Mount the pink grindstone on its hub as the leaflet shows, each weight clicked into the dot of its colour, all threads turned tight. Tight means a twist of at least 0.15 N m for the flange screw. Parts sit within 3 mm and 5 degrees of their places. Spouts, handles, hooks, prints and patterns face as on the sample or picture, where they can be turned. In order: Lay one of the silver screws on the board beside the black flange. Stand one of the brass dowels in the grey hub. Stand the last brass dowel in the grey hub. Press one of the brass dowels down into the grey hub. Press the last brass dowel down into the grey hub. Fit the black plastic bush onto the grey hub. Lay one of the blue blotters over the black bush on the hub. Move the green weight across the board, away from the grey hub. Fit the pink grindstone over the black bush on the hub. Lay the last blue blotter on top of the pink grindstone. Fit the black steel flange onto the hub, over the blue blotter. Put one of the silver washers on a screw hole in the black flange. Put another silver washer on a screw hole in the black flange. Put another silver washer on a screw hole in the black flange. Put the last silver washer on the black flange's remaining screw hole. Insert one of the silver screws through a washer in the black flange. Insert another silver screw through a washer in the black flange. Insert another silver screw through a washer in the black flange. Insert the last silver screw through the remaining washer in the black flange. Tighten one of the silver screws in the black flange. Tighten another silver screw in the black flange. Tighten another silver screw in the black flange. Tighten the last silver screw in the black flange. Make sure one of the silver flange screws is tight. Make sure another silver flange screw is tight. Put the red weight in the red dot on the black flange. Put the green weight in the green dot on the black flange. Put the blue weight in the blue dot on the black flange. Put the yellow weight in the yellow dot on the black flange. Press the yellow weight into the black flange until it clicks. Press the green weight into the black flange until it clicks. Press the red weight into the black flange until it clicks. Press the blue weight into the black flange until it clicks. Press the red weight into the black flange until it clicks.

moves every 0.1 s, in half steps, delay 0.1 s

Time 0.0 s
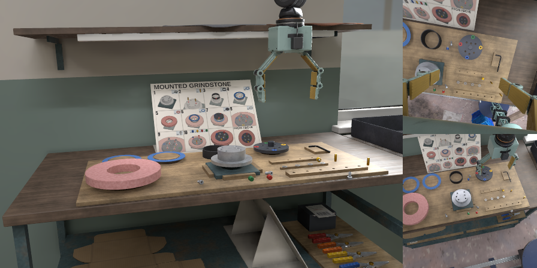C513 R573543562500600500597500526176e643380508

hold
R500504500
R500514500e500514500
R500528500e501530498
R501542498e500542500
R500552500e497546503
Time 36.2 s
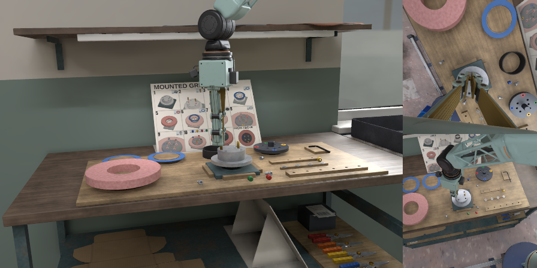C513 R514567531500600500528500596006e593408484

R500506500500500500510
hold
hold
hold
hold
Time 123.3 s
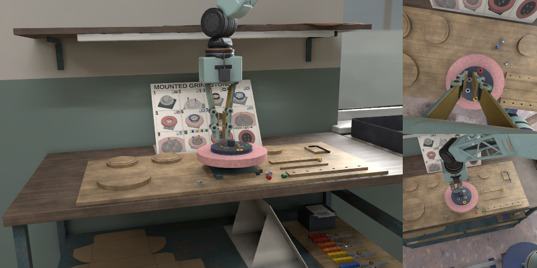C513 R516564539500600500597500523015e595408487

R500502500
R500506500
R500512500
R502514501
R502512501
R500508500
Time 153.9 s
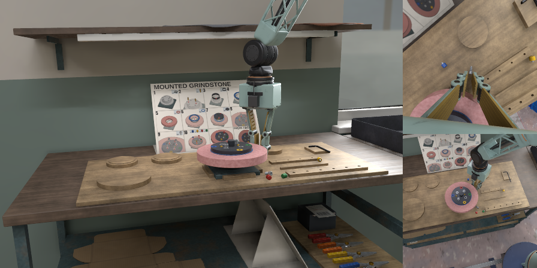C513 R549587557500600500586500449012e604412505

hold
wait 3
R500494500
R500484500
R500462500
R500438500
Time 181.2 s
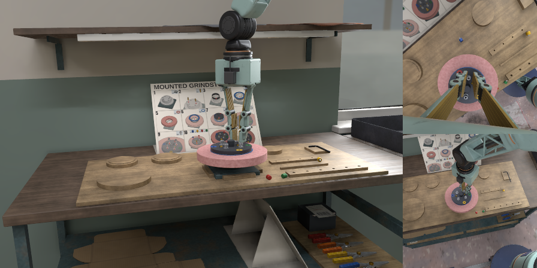C513 R530567541500600500586501448018e589397484

R475502492
R474500468
R484500459
R505500476
R523502507
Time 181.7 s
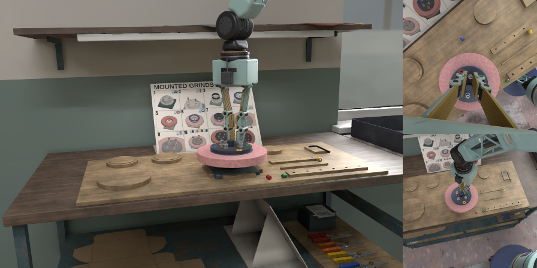C513 R528567540500600500586500448018e588397484

R526502532
R515502534
R493500519
R476500490
R475500466
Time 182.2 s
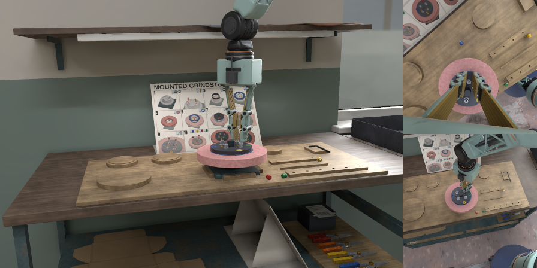C513 R530567544499600499585501448017e589398486

R485502462
R505500481
R523502507
R525502529
R513502533
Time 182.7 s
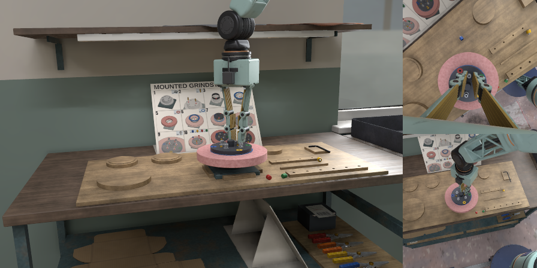C513 R529567539500600501586501448018e589397483

R492500516
R476500490
R475500466
R484502464
R506502479
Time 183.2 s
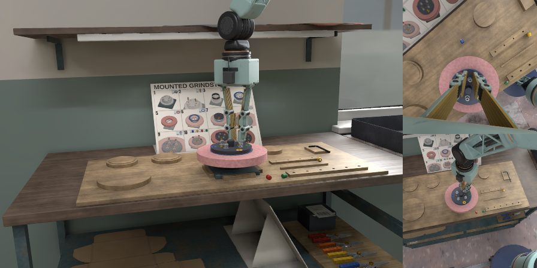C513 R528567541500600500586499448019e588398485

R523500507
R524502527497496501500
R510502523498464499500
R488502502498430499500
R485500494500416500500
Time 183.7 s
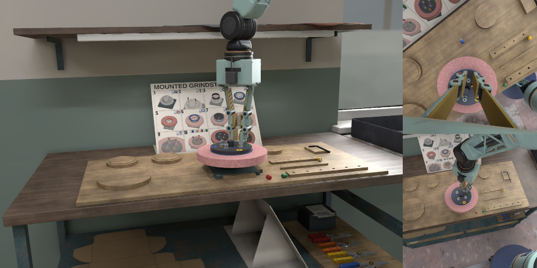C513 R530567542500600500591500458018e589397485

R488500497500414500500
R492500499500416500500
R492502499500418500483
R496500499500444500500
hold
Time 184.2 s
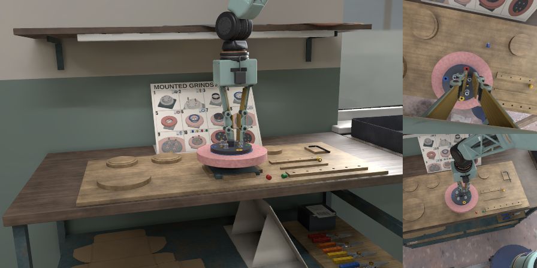C513 R527567542500600499596500527017e587398485

hold
hold
R502500501500528500500
R506500502500562500500
R506500500500580500500
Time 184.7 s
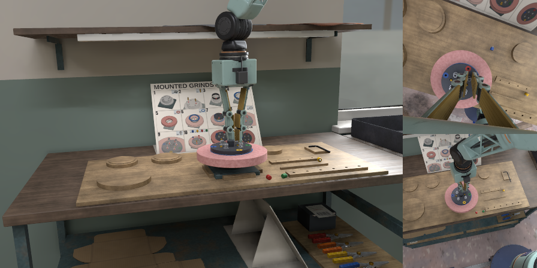C513 R527567541500600500593500536012e587398485

R506500500500584500500
R504500500501562498500
R503500499501528498500
hold
hold
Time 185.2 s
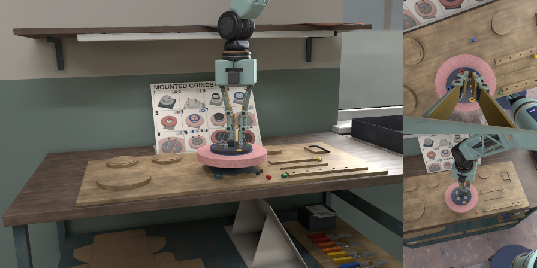C513 R529567542500600500598500479011e588398485

R503500499499530502500
R505500498499560502500
R505500498500570500500
R503500497499564497500
R503500499499540497500
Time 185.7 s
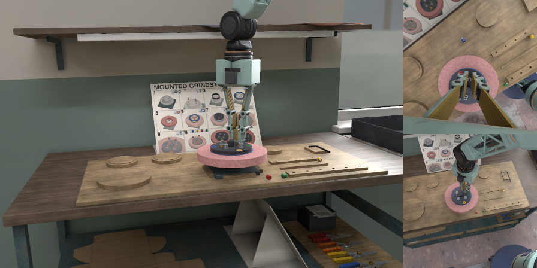C513 R529567541499600500585501447011e589397485

R500500500500516500500
hold
hold
R501500498500530500500
R503500497500560500500
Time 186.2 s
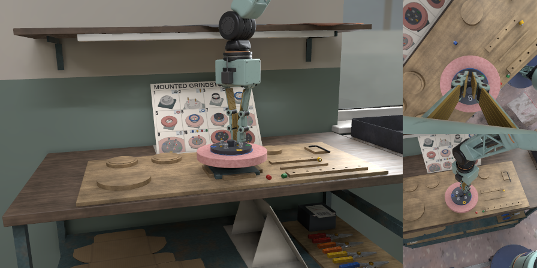C513 R530567541500600500574500433011e589397485

R502500494500572500500
R502500494500572500500
R502500494500574500500
R501500496500568500500
R499500497498542499500
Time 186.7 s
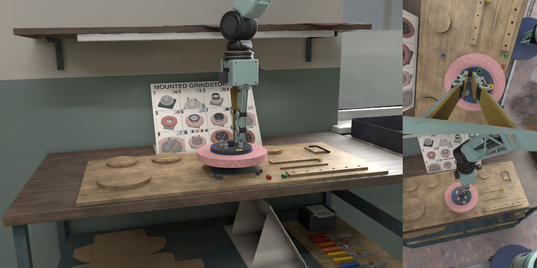C513 R530567540500600501521501402012e589396484

R498500499498516499500
hold
hold
R500500500502500501510
R500500500502500501506
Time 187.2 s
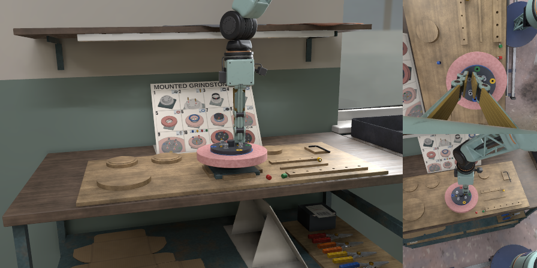C513 R530567539500600500502500400012e589396484

hold
hold
hold
R500494500
R500484500500498500500
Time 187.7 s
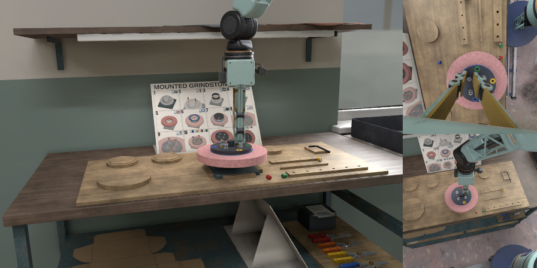C513 R530567539500600500502500400021e589396483

R498464499500490500500
R496450500500480500500
R489452500498460499500
R485466500498442499500
R483484500498428499500
